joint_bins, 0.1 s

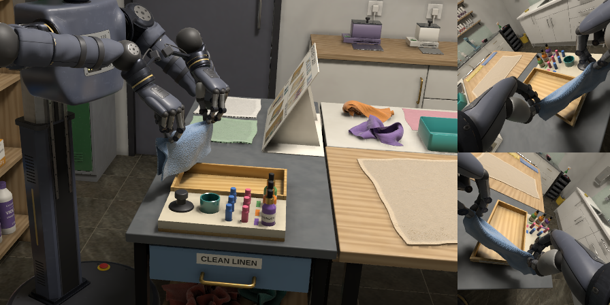R joints 112 51 -111 130 61 -66 84, 474 -140 167, -1 8 -100, 100 9 0, 2, tips 16 40 123, 24 58 126, 7 56 125, -10 43 56, -22 41 51. L joints 47 16 -42 125 28 -109 53, 478 30 167, 2 -15 -99, -99 15 -4, 0, tips 18 -43 122, 24 -58 124, 6 -58 124, -10 -43 56, -22 -41 51. Torso joints 705. Base. Camera 1288 -1256 689, -46 80 -38, 86 51 4

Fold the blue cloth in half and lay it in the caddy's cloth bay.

128 128 128 128 128 128 128 0 128 128 128 128 128 128 128 128 128 128 128 128 128 128 128 128 128 128 128 128 128 128 0 128 128 128 128 128 128 128 128 128 128 128 128 128 128 128 128 128 128 121
